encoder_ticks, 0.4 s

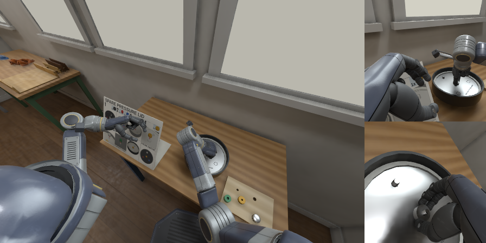R joints -57 32 25 74 -51 -108 92, 452 -35 933, 0 0 -100, 33 -94 0, 21, tips 14 30 124, 23 67 125, 5 67 125, -10 43 56, -22 41 51. L joints 86 35 -50 95 103 -100 -25, 377 276 1120, -10 -72 -68, -80 46 -38, 40, tips 15 -19 124, 24 -74 125, 6 -74 125, -10 -40 66, -22 -39 60. Torso joints 697. Base. Camera 110 20 1557, 65 15 -74, 23 -97 0
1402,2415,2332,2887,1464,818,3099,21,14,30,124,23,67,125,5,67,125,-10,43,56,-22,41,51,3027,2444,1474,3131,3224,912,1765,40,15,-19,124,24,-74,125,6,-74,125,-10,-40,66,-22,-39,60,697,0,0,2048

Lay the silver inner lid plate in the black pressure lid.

1401,2404,2325,2899,1469,830,3074,31,15,25,124,23,72,125,5,72,125,-10,43,56,-21,41,51,3027,2445,1474,3130,3224,912,1765,29,15,-24,124,24,-67,125,6,-67,125,-10,-40,67,-21,-39,59,697,0,0,2048
